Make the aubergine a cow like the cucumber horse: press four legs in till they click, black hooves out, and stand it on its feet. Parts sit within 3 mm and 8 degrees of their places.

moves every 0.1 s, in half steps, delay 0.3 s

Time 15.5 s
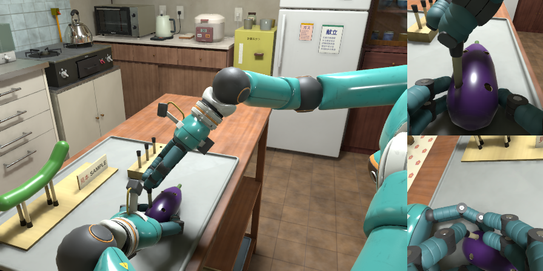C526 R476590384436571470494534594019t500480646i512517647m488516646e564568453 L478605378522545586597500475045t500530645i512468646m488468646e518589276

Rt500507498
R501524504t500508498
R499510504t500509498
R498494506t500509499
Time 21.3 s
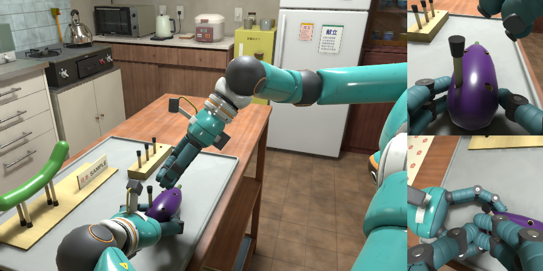C526 R484585378441576473497532595000t500495644i512506645m488504646e562563451 L478605379523545586597500475045t500531645i512468646m488469646e518589276

R496470513t500495501i500504501m500505501
R491476545t500490501i500508501m500510501
R485492579t500489501i500509501m500511501
R480502601500502500500
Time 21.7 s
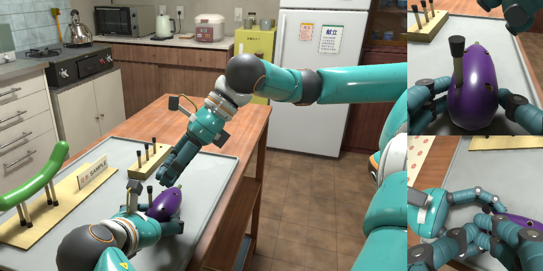C526 R484582379441576473497532595000t500493645i512507646m488506646e562561452 L478605378523545586597500475045t500531645i512468646m488469646e518589276

R479506606502502501500m500504500e526502554
R479508606e526498552
R479508606502502499500
R479506606
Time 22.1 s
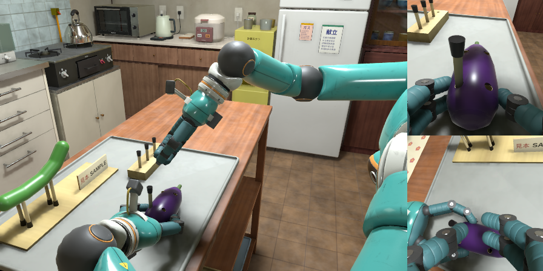C526 R479582399440576474498531595016t500483646i512516647m488516647e567562462 L478605378523545586597500475045t500531645i512468646m488469646e518589276

R481506607500502500500
R481508607
R479508604502502501500
R481512599
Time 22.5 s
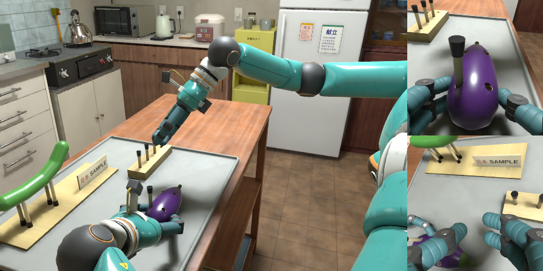C526 R475583423441576475499531595017t500483646i512516647m488516647e572563471 L478605378522545586597500475045t500531645i512468646m488469646e518589276

R484516589
R488524561502502501500
R493528531
R497518511
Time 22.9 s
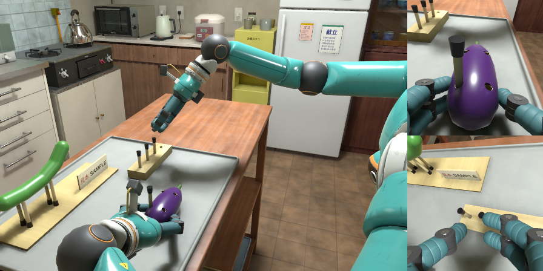C526 R471586444441577476500530595017t500483646i512516647m488517647e575563475 L478605378522545586597500475045t500531645i512468646m488469646e518589276

hold
hold
R499510496e501498502
R497522495
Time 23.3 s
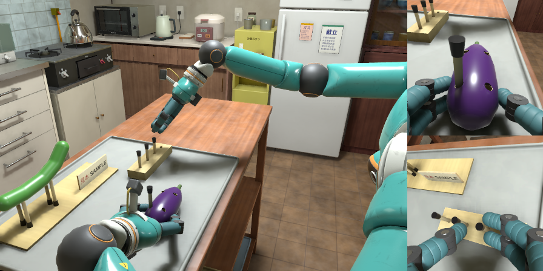C526 R470590448440577476500530596017t500483646i512516647m488517647e576564476 L478605378523545586597500475045t500531645i512468646m488469646e518589276

R497528495498500499500
R499532496t500501500i500499500m500499500
R499530498t500504499i500496499m500497499
R499522498t500501500i500499500m500499500
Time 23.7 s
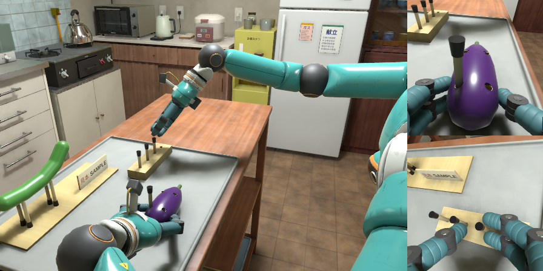C526 R469593447440577476500530595017t500483646i512516647m488517647e576566476 L478605378523545586597500475045t500531645i512468646m488469646e518589276

R500512500t500501500i500499500m500499500
hold
hold
R500500500
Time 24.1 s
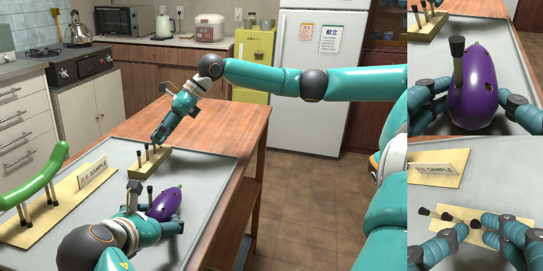C526 R469598447440577476500530595013t500485645i512514647m488515647e576568475 L478605378523545586597500475045t500531645i512468646m488469646e518589276

Rt500504500i500496500m500496500
Rt500505500i500495500m500495500
R500502500t500505500i500495500m500495500
Rt500505500i500495500m500495500
R500498500t500499500i500499500m500495500
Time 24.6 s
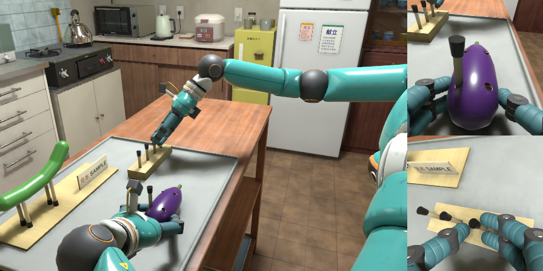C526 R469598447440577476500530595007t500488645i512512647m488512647e576568475 L478605378523545586597500475045t500531645i512468646m488469646e518589276

R500486500t500499500m500495500
R501470498t500504498i500496498m500499499
R502456486t500508497i500494498m500498498
R507448471t500511496i500492497m500496498
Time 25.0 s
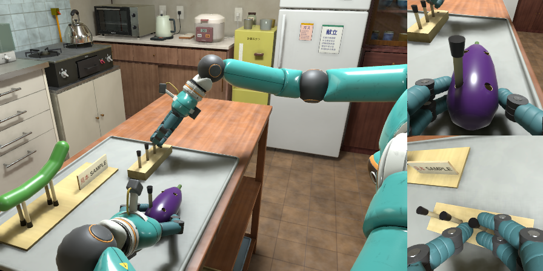C526 R469597447440577476500530595003t500488646i512510647m488507647e576568475 L478605378523545586597500475045t500531645i512468646m488469646e518589276

R513460441500498500500i500491496
R517480415t500507497i500490496
R519490401m500499499e488498484 Lm500528490
R521488400498498501500i500489496e486494483
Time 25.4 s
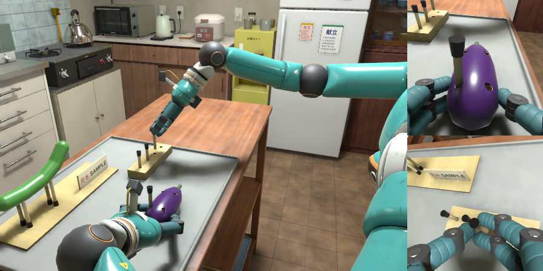C526 R471588440440576476500530595000t500492645i512511647m488503645e575564475 L478605378523545586597500475045t500531645i512468646m488469646e518589276

R522488398e484500476
R521490400e480502469
R521490400498498499500e477498464
R521488402e476496462
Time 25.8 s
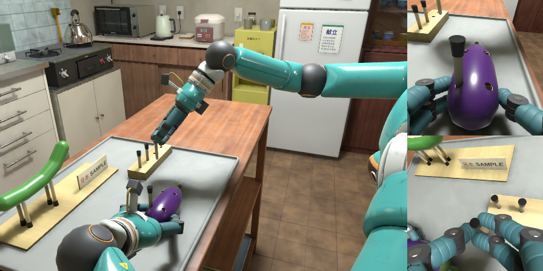C526 R475585419440576474499531595000t500492645i512511647m488503644e572564470 L478605378523545586597500475045t500531645i512468646m488469646e518589276

R521490402499498502500e475494457
R521492402e474494453
R520492406498498499500e477492451
R519500416498498499500
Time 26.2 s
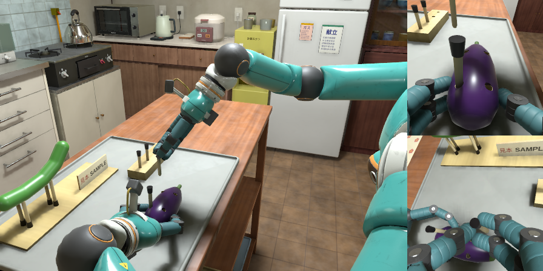C526 R480583397440575473498532595000t500492645i512511648m488503644e567563462 L478605379523545586597500475045t500531645i512468646m488469646e518589276

R511510443
R505520470
R503514490
R501506498
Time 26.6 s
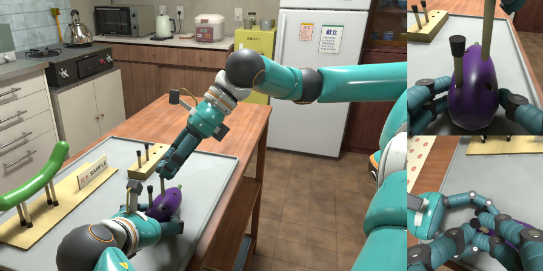C526 R484583379440575472497532595000t500492645i512511648m488503644e562563452 L478605378523545586597500475045t500531645i512468646m488469646e518589276

hold
hold
R502504501501500502500
R502508501503500503500
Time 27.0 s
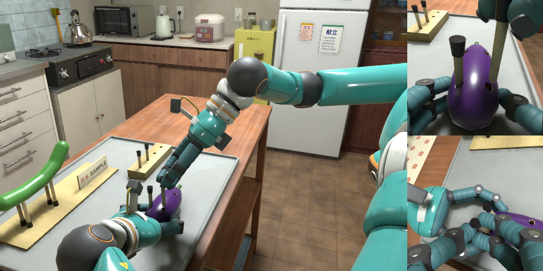C526 R484585378440575472497532595000t500492645i512511648m488503644e562564451 L478605378523545586597500475045t500531645i512468646m488469646e518589276

R502512501505500504500
R500514500505500504500
R500516500
R500516500
